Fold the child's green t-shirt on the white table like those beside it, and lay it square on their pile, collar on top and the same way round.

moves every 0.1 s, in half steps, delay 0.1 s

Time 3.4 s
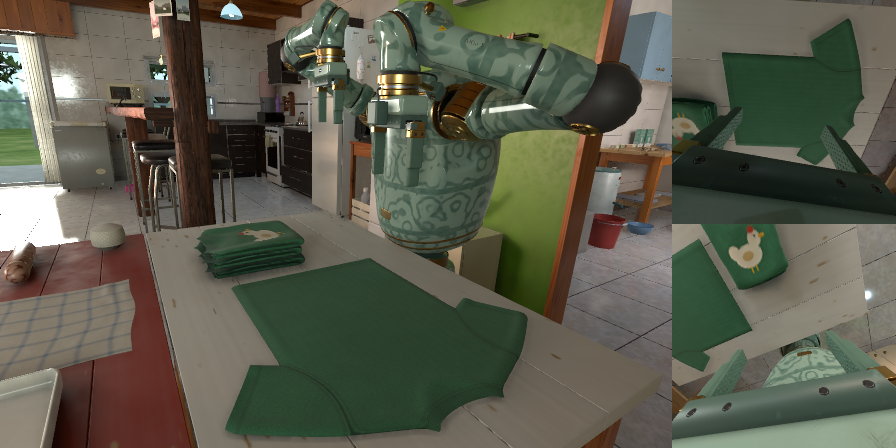C517 R495507488499600500466500594110e468460554 L524527407500600501533501406110e590494385

hold
B499503505
B497511518
L502500499 B495522535
R506498493 B493530549
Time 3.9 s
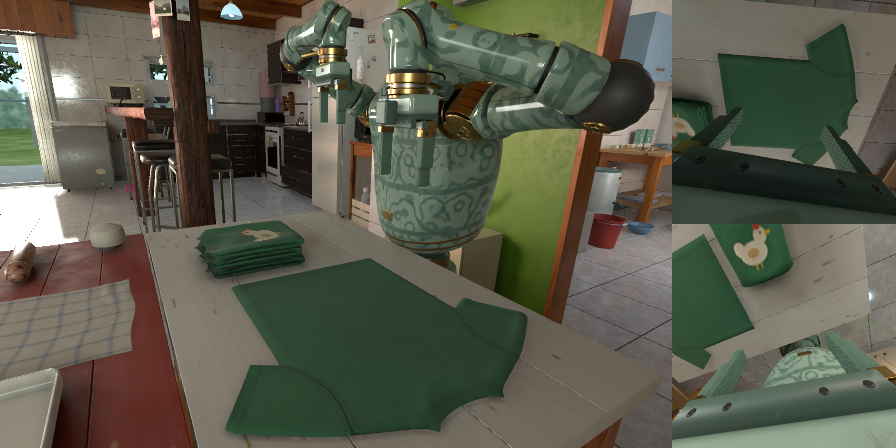C517 R498507483500600500463500593110e469460550 L530527403500600500536500407110e594494384

L506502493 B491534556
B491535557
B492532552
B494526542
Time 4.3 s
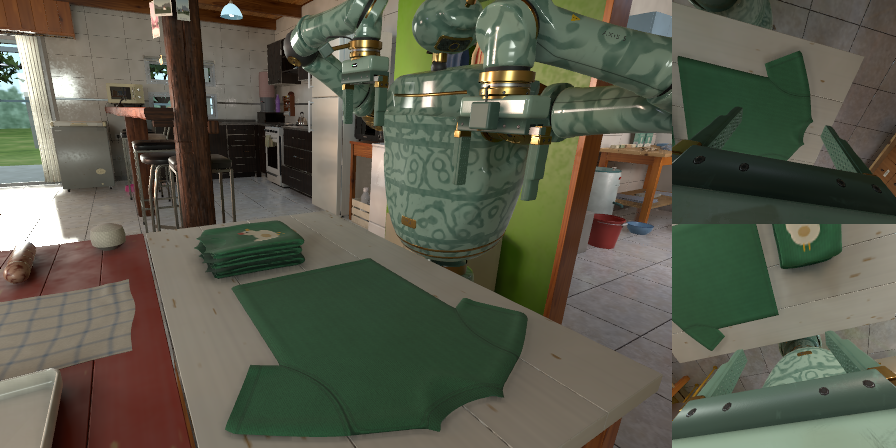C517 R516507457499600500448499585110e475460520 L561527384500600501551501414110e625494377

B496516526
hold
hold
hold
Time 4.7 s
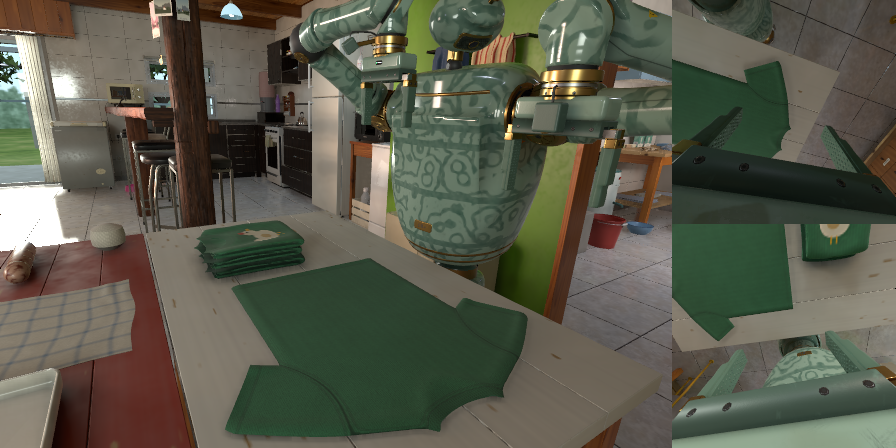C517 R524507449499600500442499582110e480460505 L574527379499600501557501418110e643495376

hold
hold
hold
hold
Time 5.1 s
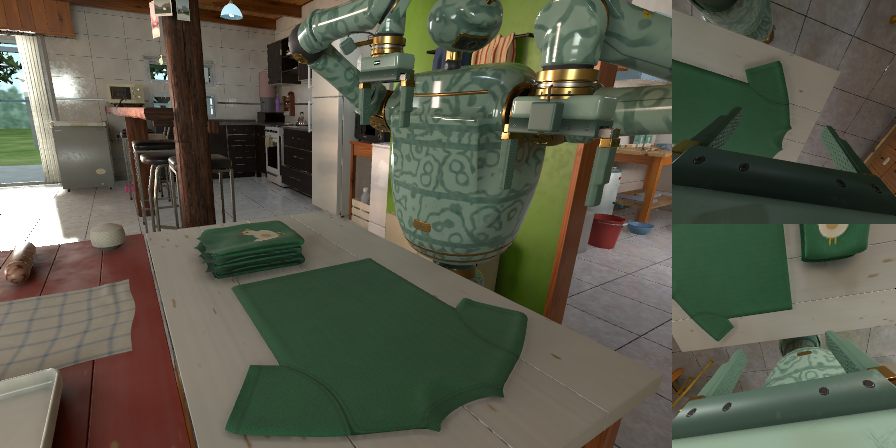C517 R523507449499600500442500582110e480460506 L573527379500600501557501418110e642494376

hold
hold
L501504502500504500497
L502508507500510500492
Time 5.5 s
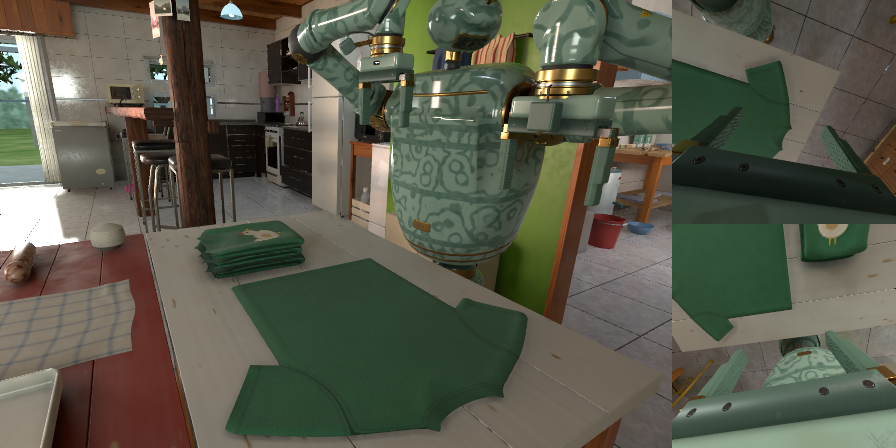C517 R523507449499600500442500582110e480460506 L573528379500600501556501417110e642494376

L503512511500516500500
L502518513500520500492
L504524516500526500500
L505526518500530500491
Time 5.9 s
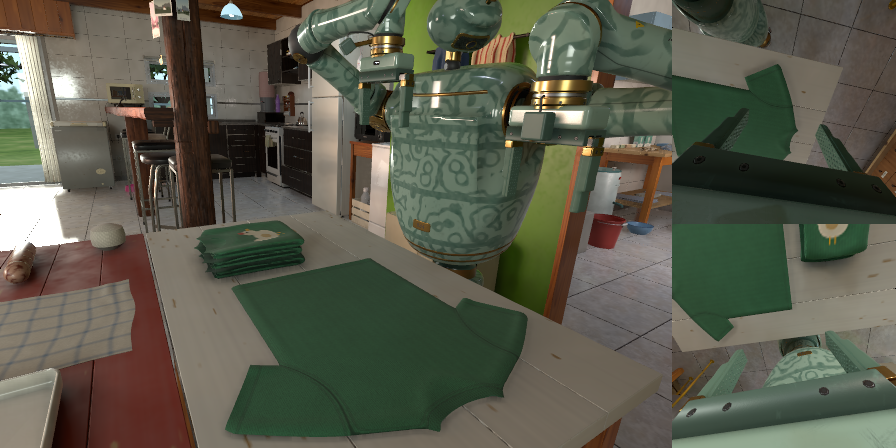C517 R523507449499600500442500582110e480460506 L574531382500600501545501411094e643495376

L505530518500534500500
L505534518500536500491
L505536518500536500500
L503534518500538500490
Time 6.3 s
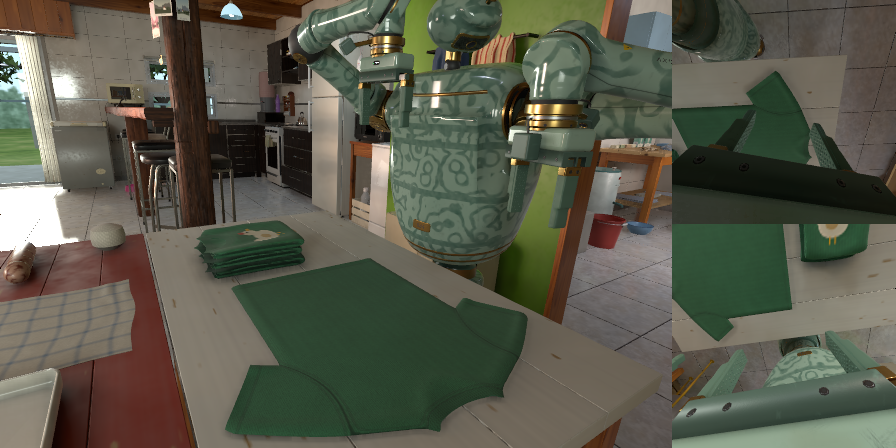C517 R523507449499600500442500582110e480460506 L575538386500600501520501402076e645498377

L503536518500538500500
L504536516500536500491
L504536514500536500500
L504538514500538500491
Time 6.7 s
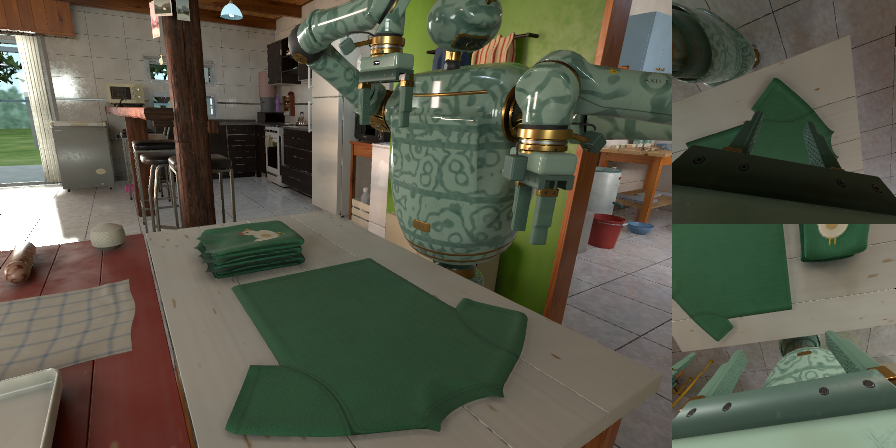C517 R523507449499600500442500582110e480460506 L575547389500600501491501400057e646499378

L502538513500538500500
L503536511500536500491
L502536509500536500500
L500538506500536500497
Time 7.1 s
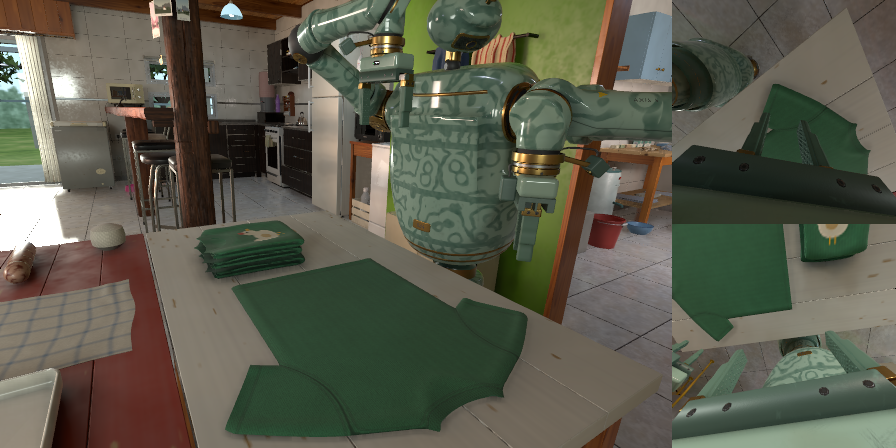C517 R523507449499600500442500582110e480460506 L576555392500600501464501407039e646500378

L500540506500538500500
L500540506500538500500
L502538509500536500500
L502538509499536502500
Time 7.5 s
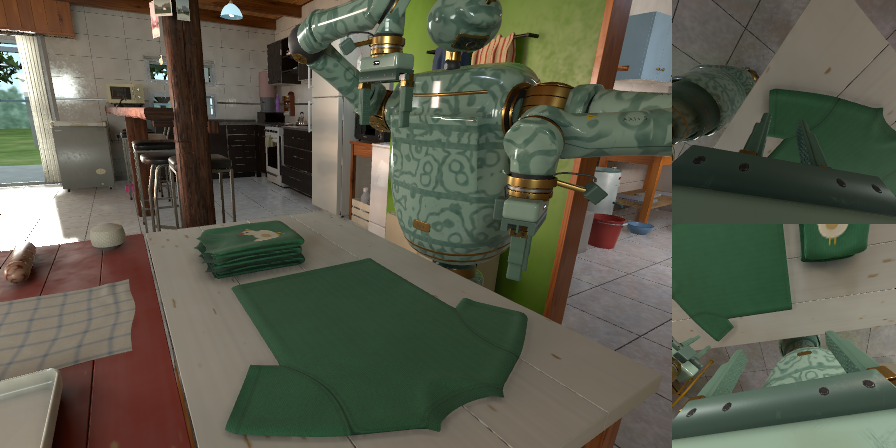C517 R523507449499600500442500582110e480460506 L575563393501600501441501419036e645501378

L502536507499536502500
L502532507500532500500
L501528504500526500500
L501524502500522500500
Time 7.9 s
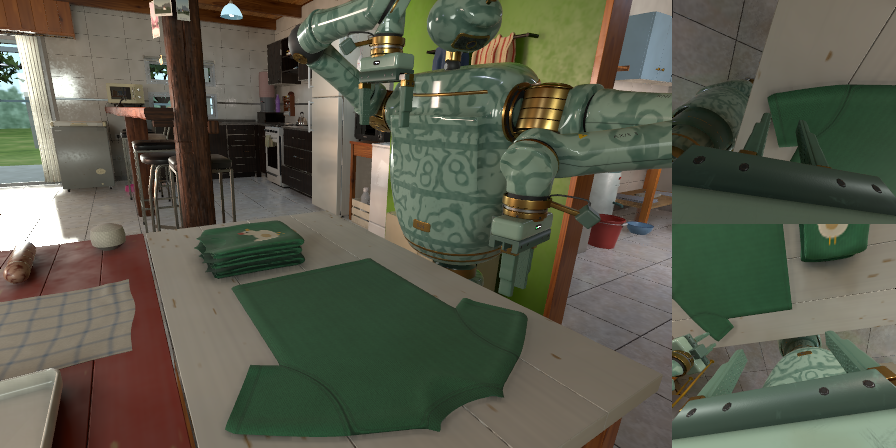C517 R523507449499600500442500582110e480460506 L576572394500600500421501439036e644501377

L501518502499518502500
L499512502499512502500
L501506502500506500500
hold
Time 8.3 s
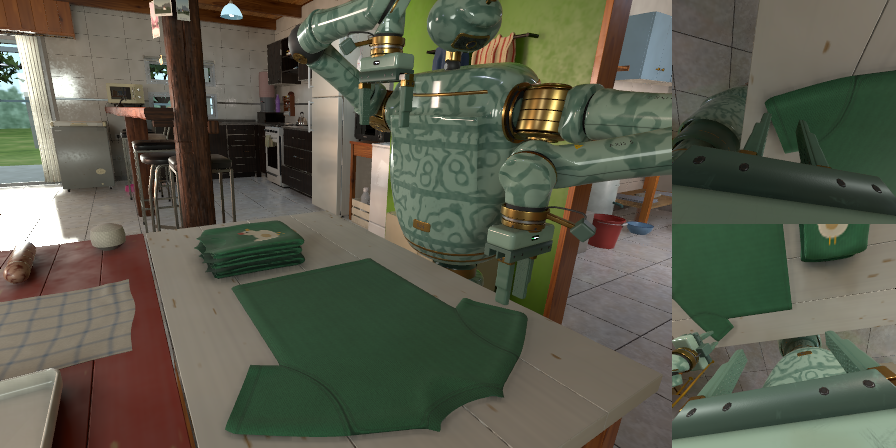C517 R523507449499600500442500582110e480460506 L576576395500600500414500449036e643502376

L500498500
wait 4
R506500500501500498500
R513502500500502494500e500500500
R520506498499504489500e498502501
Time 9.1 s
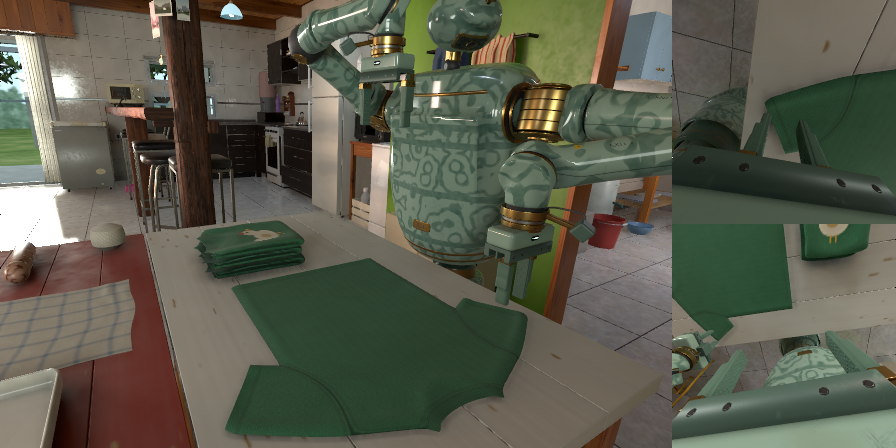C517 R524507449501600500443500582110e480460506 L576576395500600500414500449036e643502376

R528506498499506483500e496506501
R539506497499506477500e494510498
R547506495500510473500e494510498
R556504494502514467500e492514498
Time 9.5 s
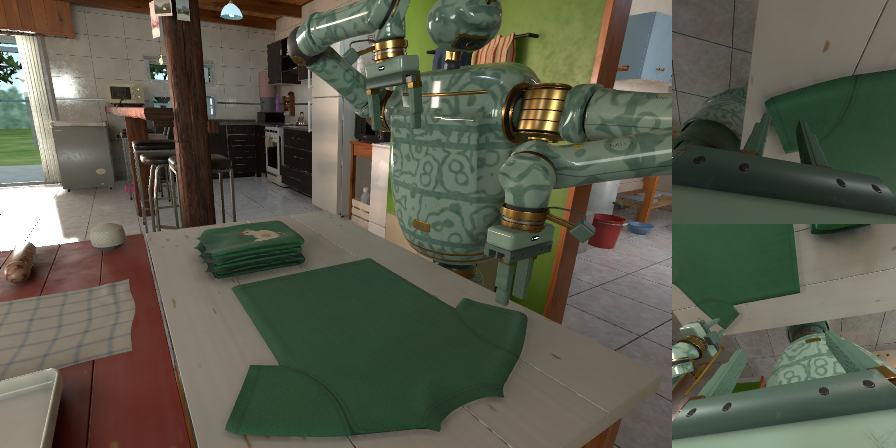C517 R531509448515599499447509584110e479461506 L576576395500600500414500449036e643502376

R564498494501518461500e493516496
R571492492503522455500e492514500
R578482490507526450500e492514500
R582472485512532445500e490518499
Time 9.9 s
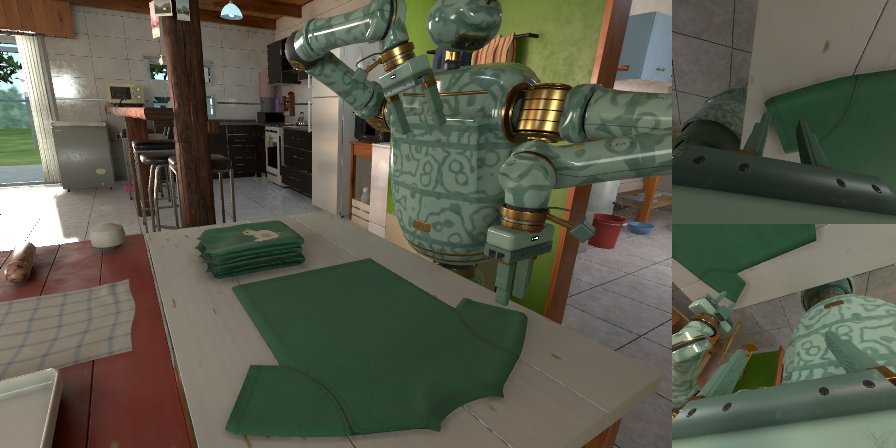C517 R544508447539592498461518590110e478464505 L576576395500600500414500449036e643502376

R579462480516538440500e490520497
R575450473522544435500e488524498
R565438463529550431500e487524500
R552430453537554427500e489528497
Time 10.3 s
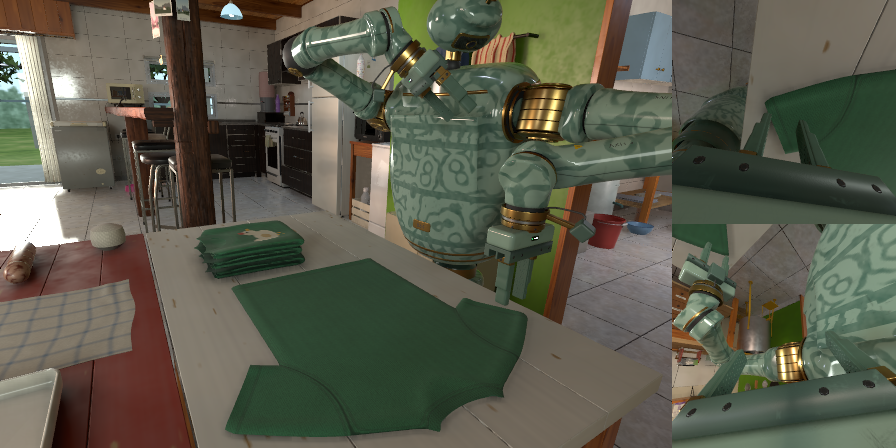C517 R563499442577563490502512599110e477467504 L576576395500600500414500449036e643502376

R534428441543558425500e487528500
R513432429550562423500e488524498
R489444417559566424500e488530498
R466460410565566423500e487528500
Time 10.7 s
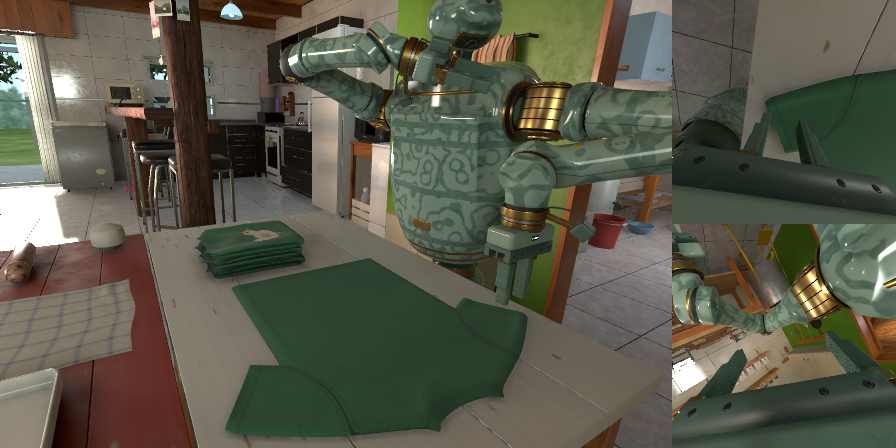C517 R569484428591523466540465585110e475472503 L576576395500600500414500449036e643501376

R444482408569568425500
R427510409572568428500
R417540421576568429500
R409570433579568432500
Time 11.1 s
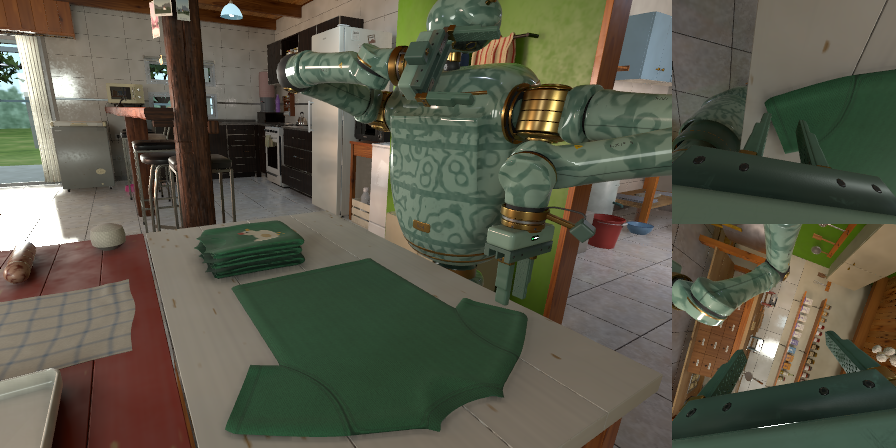C517 R556483408571505430534410528110e473477503 L576576395500600500414500449036e643502376

R408596453580568436500e492530500
R411616477580568443500e492536498
R420632503580566451500e494528498
R430638525578562457500e496522499
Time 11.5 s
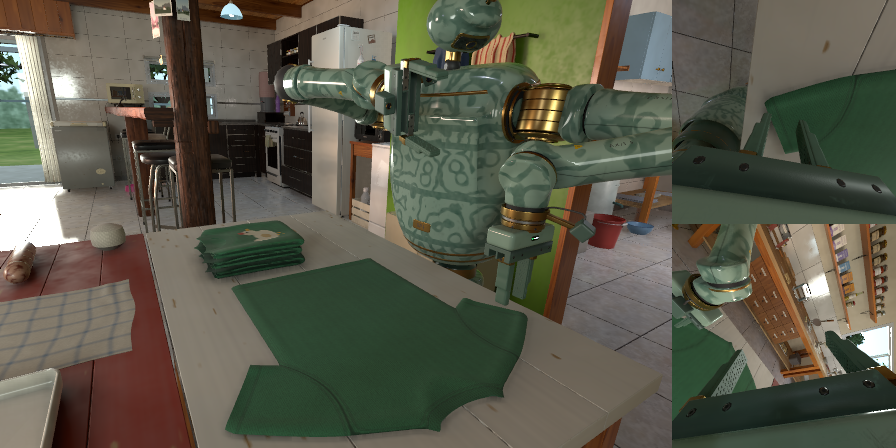C517 R537505399536531412487408463110e471484503 L576576395500600500414500449036e643502376

R442636547576560462500e496518501
R454628568573556472500e496518501
R464618583571550478500e499520498
R472602592566544482500e498516499
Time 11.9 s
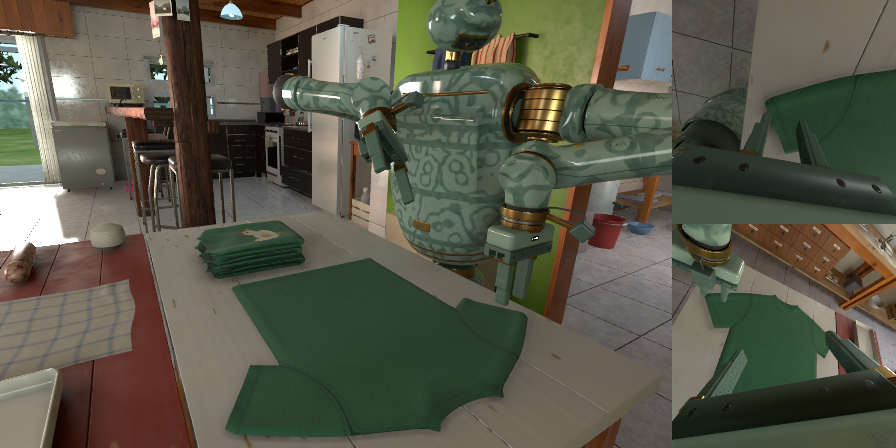C517 R525534411513570430444447436110e470489503 L576576395500600500414500449036e643502376

R480586594562540489500e498512499
R486570594556534494500e501514496
R491556591551528497500e501514498
R494542584547522497500e501512498
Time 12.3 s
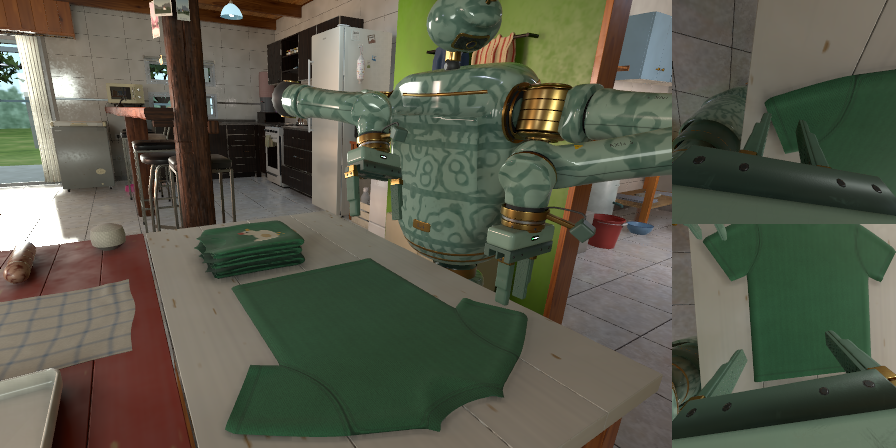C517 R520552431504593464423480439110e469493503 L576576395500600500414500449036e643502376

R495532574540518499500e501510496
R495524563533514502500e501508496
R499516552527510502500e501506498
R501510540520508502500e503506497
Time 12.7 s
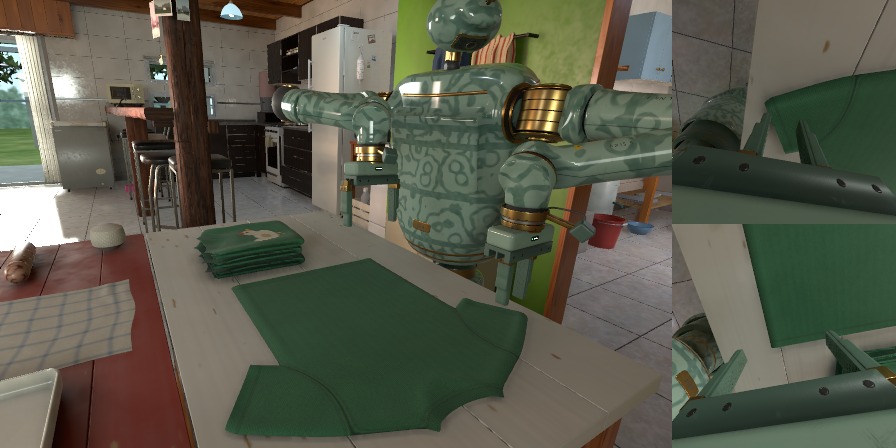C517 R519558446501600490416496447110e469496503 L576576395500600500414500449036e643502376

R500506529516506503500e501504498
R499502516510502501500
hold
hold
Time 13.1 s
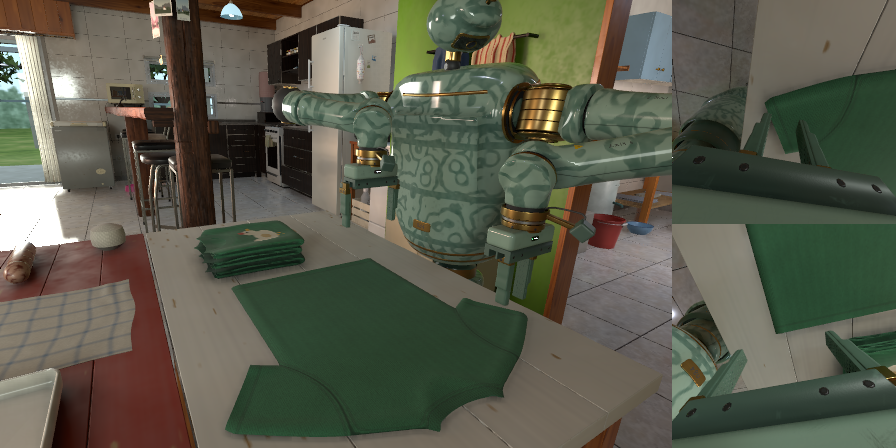C517 R519559451500600500414500449110e469497503 L576576395500600500414500449036e643502376

hold
R499506502500500500492
R499514502500500500472 L500502500
R501522502 L500506500
R501530502500500500481 L502508501
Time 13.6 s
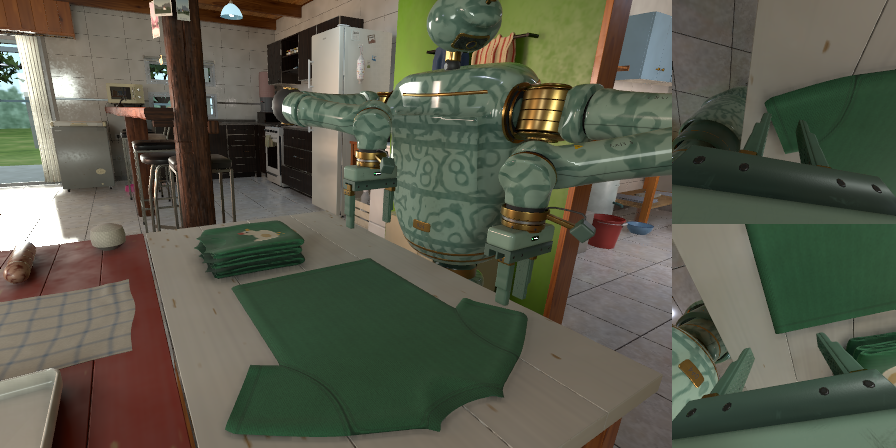C517 R518561451500600500414500449082e469498503 L576576395500600500414500449036e643502376

R499534502 L502508501
R501534502500500500481 L502508501
R501532502 L502508501
R499532502498500499487 L500508500
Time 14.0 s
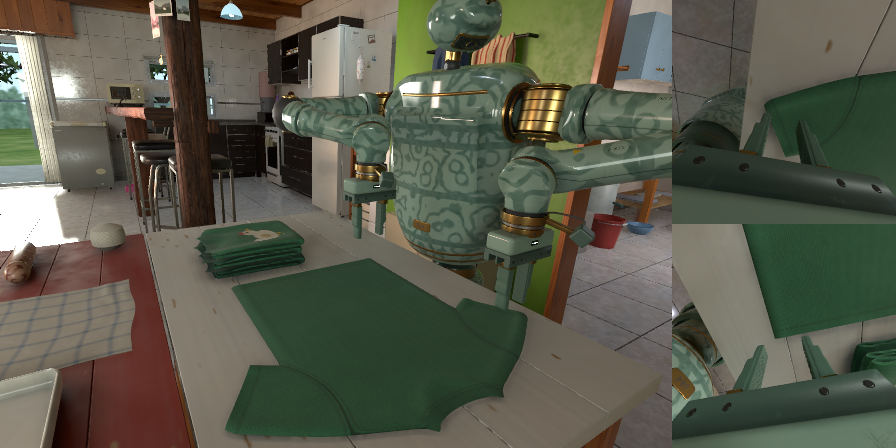C517 R519568452500600501414500449044e469503503 L576578395500600500414500449036e643502376

R499532502 L500508500498500499500
R501532502 L501508502
R501532502499500502500 L501508502
R501532502 L502508501
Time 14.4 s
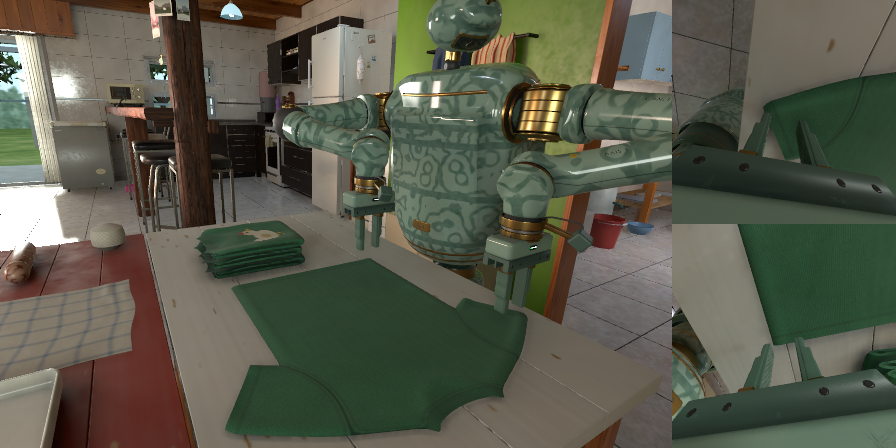C517 R518576452501600500414500449031e469508503 L576580395500600500414500449036e642502376

R499526502 L502506501
R499516502
R499506502 L500500500
hold
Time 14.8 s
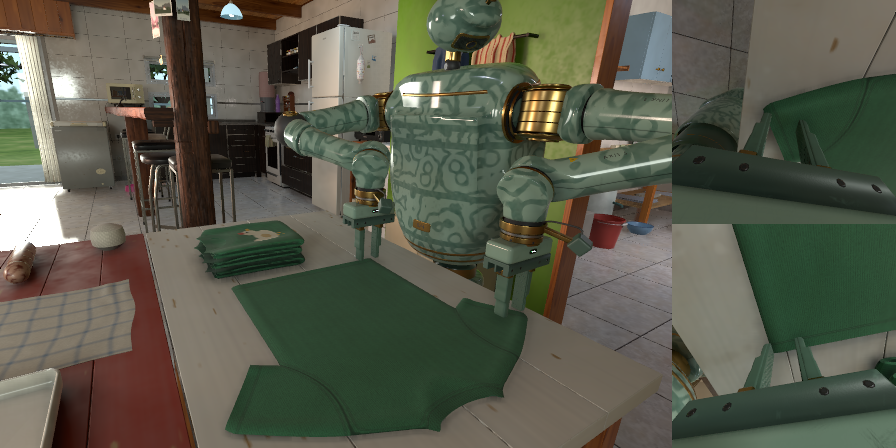C517 R518581452500600500414500449031e470512504 L576581395500600500414500449036e641502375

R502500501
hold
L500500500
R500502500 L500502500
R500506500 L500506500
R502506501501500498500e501514504 L501508502
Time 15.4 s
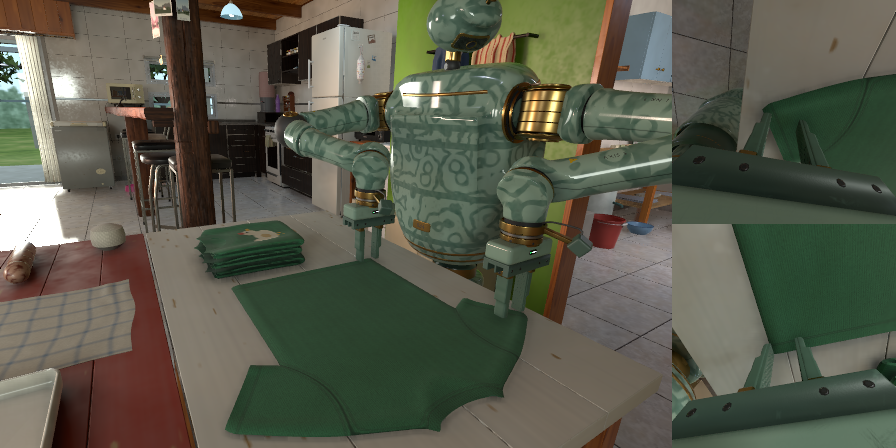C517 R519582452500600500414500449031e470513504 L576582395500600500414500449036e641502375

R502506501 L501506502
L500504500
hold
hold
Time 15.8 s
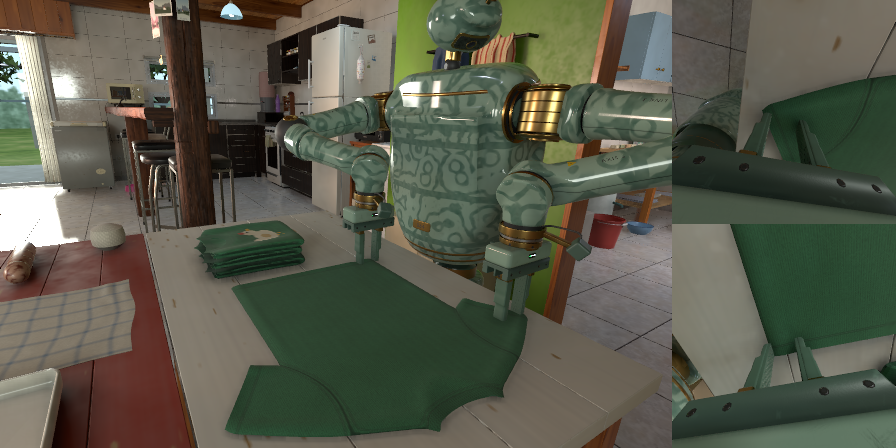C517 R519583452501600500414500449031e470515504 L576583395500600500414500449036e640502375

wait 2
R499502502 L500502500
R499506502 L499504502502500501500
R499504502
hold
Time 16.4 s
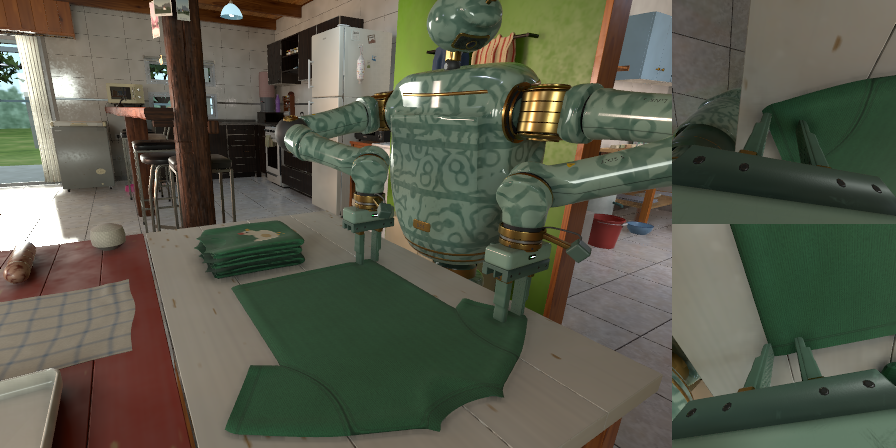C517 R519584452500600500414500449031e470515504 L576584395500600500414500449036e640503375

hold
R498504501502502501496 L500502500500500500495
R496504501501502502492 L499504498498500499490
R496504499 L497504497
R496504499500500500497 L497502497500500500497
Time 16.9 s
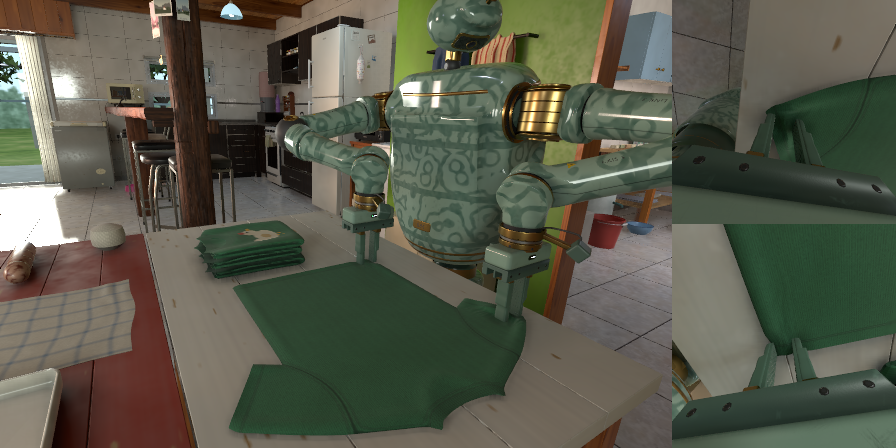C517 R518584452499600500414500450023e470515504 L576584395500600500414500449026e640502375

L495504496
R496504499501500498497 L494504498499500502496
L494502498
R496504499500500500497 L497502497500500500495
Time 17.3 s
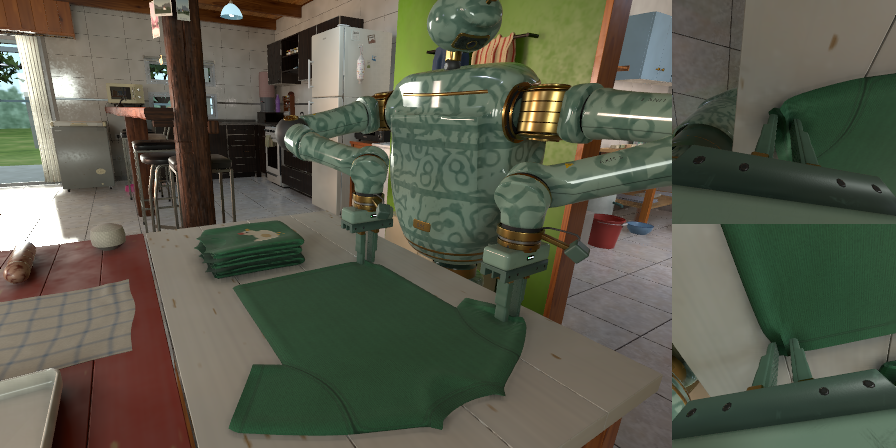C517 R518584452500600500414500450017e470515504 L575584394500600500414500449019e639502374

R494504498 L495504496
R494504498502500501497 L495504496500500500496
hold
R496504499500500500497 L497504497500500500497
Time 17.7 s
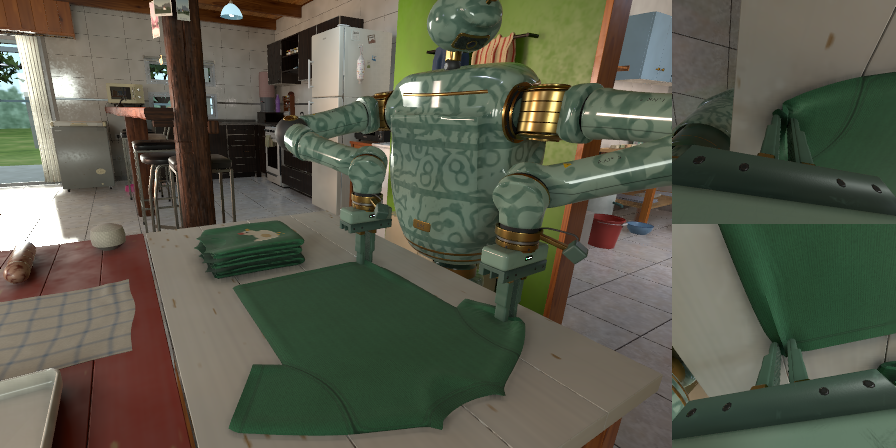C517 R517584452500600500414500449011e470515504 L574584394500600500414500449011e638502374

R494504498 L495504496
R494504498500500500495 L495502496500500500495
L495504496
R496504499 L496504499
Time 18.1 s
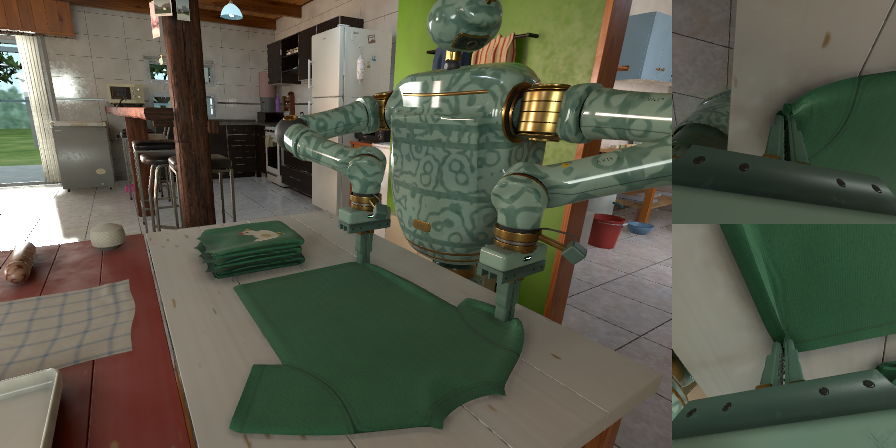C517 R516584451500600500414500449004e470515504 L573584393500600500414500449004e637502373

R496504499
R496504499 L498504499
hold
hold
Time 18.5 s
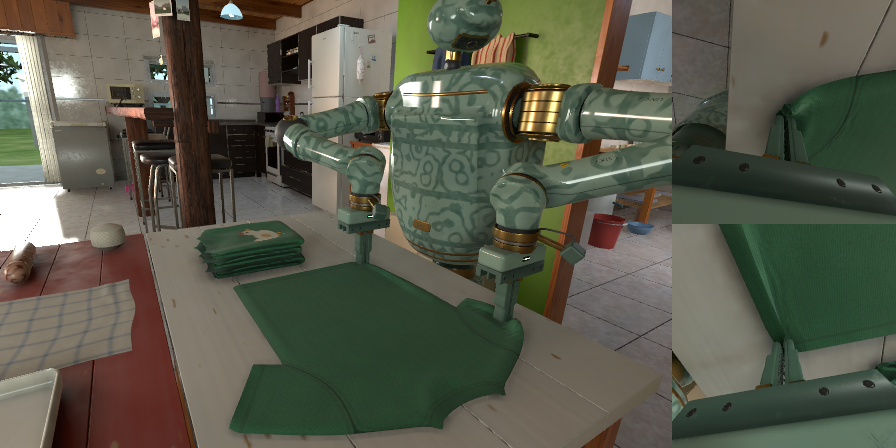C517 R516584451500600500414500449004e470515504 L573584393500600500414500449004e637502373

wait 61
L500502500
R498502499501500498500 L500498500
R498500499501500496500 L498494499501498498500
R498498499502502494500 L496488499
R498494499504502495500 L494482498503500497500
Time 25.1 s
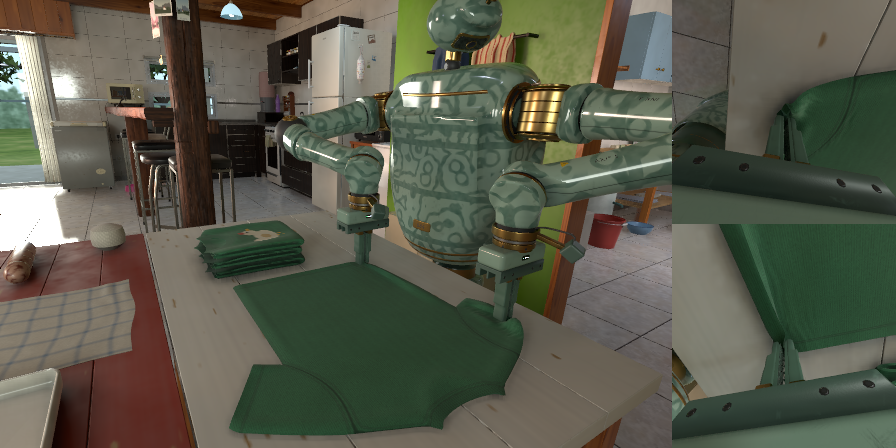C517 R516584451501600501414501449004e470515505 L573583393501600500414501449004e637502373

R496492499504500493500 L491476495504500495500
R496490499504500493500 L488472492504500493500
R494488498505500491500 L484470491504500493500
R495486496505500489500 L478468489504500493500
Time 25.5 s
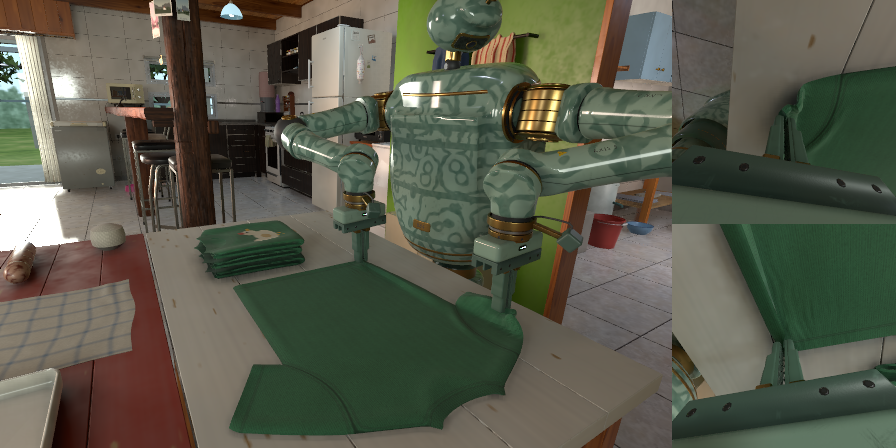C517 R515582450506600504414507450004e469515505 L571578391504600503414505449004e635501372

R493486496506500487500 L471468485505500491500
R489486495508500488500 L466466481505500489500
R489486495508500488500 L462468480505500489500
R489488495508500488500 L459472477507500492500
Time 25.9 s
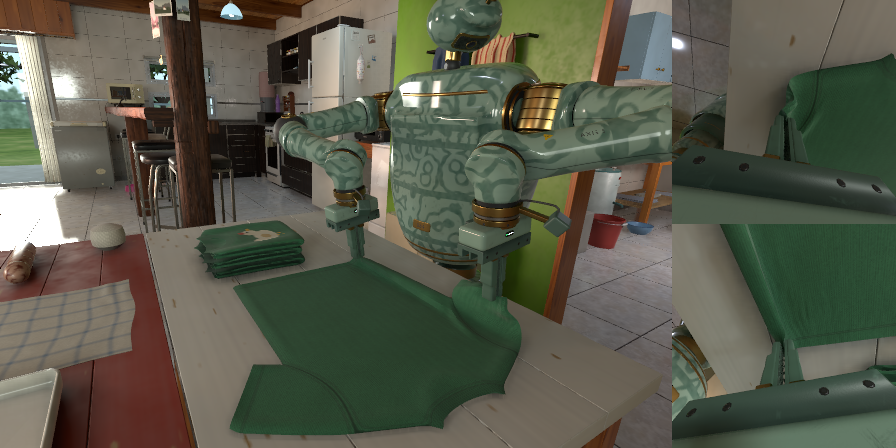C517 R513579449516598510415519451004e469514506 L564570387512599507415514449004e627498370

R487488494508500488500 L455476476507500492500
R488490492506500487500 L453480475505500491500
R486492492506500487500 L451484475505500491500
R485494493508500488500 L450488472505500491500
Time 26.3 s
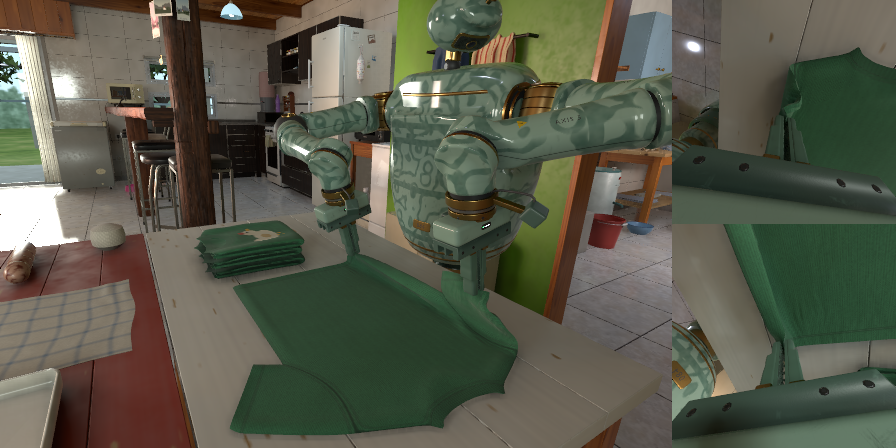C517 R510576447525596515417529452004e469514505 L554565381519598511416522450004e614494367

R485496493508500488500 L450494472505500491500
R485496493506500487500 L450500472505500491500
R487498494506500487500 L452504473505500491500
R488500492508500488500 L454508473505500491500
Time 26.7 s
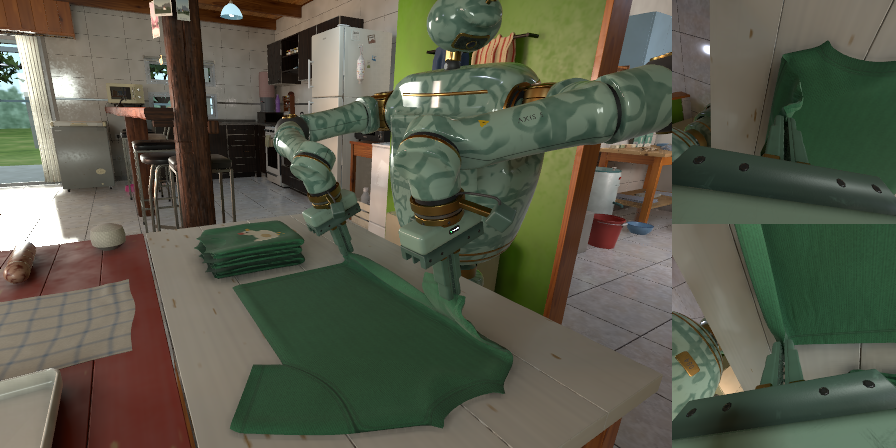C517 R506575446534592520421540454004e470514504 L542564375526595516418531451004e600493367

R488502492508500488500 L456514474504500493500
R489504495506500487500 L459518477505500491500
R491506495506500487500 L462522480505500491500
R491508495506500487500 L466526481505502491500
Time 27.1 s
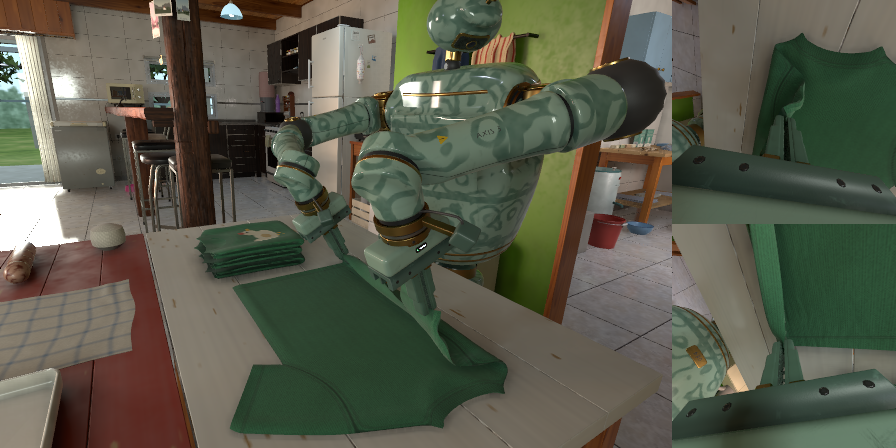C517 R504576444543587525425550456004e472516501 L533568369533592520421538453004e585495369

R493508496507500490500 L474528484504500493500
R494508498507500490500 L477528487502500492500
R494508498505500491500 L484526491502500492500
R496508499505500491500 L487524494502500494500
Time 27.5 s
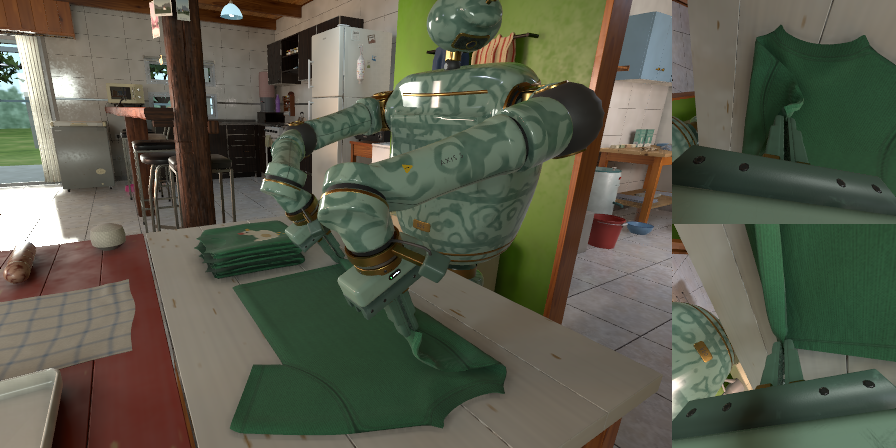C517 R502578443551581530430559459004e476518498 L527574365539589523423545454004e572501374

R498508499504500493500 L491522495502500494500
R500506500504500495500 L495518496504500495500
R500504500504500495500 L498514499
R500502500 L500510500501500498500e494520507
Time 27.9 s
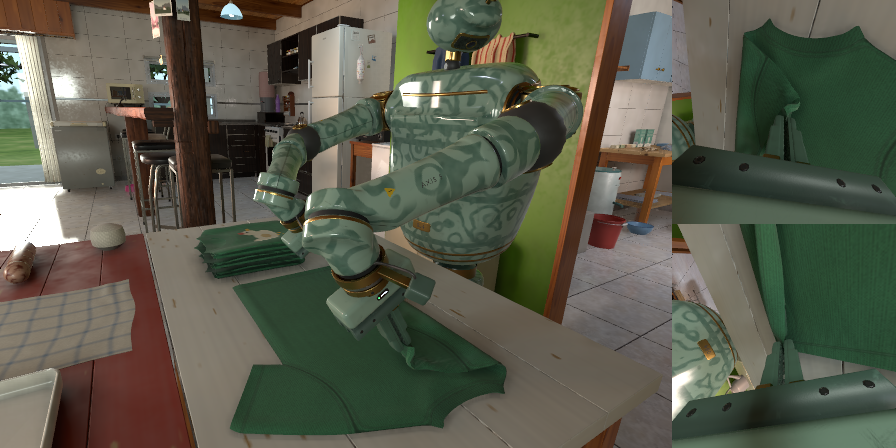C517 R501580443555577532433563461004e478520495 L525578364542587526425549455004e564507379

hold
hold
R499500502
hold
R502500501501500498510 L500500500500500500510
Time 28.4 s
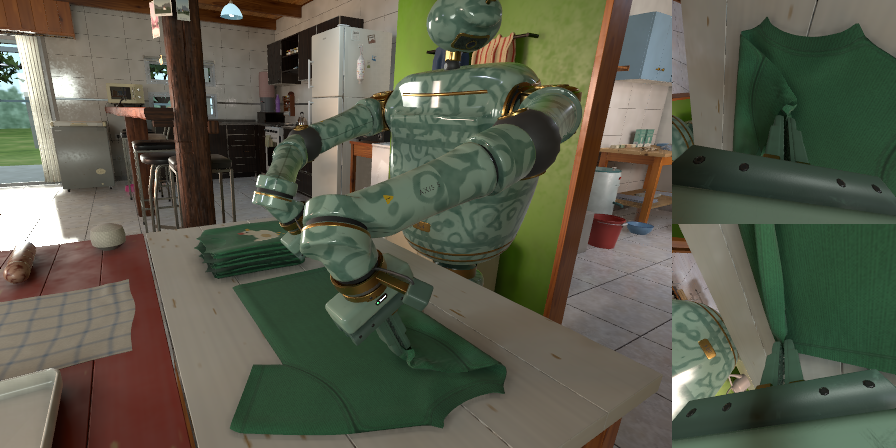C517 R501580443555577533434564461004e479520494 L524579364543587525425550455004e563510379

R502498501501500498506 L500498500500500500506
R502496501500500500506 L501496502500500500510
R499494502
R499494502500500500514 L500496500500500500510
